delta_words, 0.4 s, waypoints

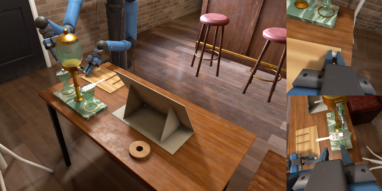R -484 597 1183, 47 77 -43, -68 0 -74, 40. L -381 782 1313, -45 67 -59, -79 0 61, 15. Base. Camera 1551, 1 59 80, 100 -2 0

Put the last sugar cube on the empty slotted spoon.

R tipaway 0 L up 18 close 2 B500500500
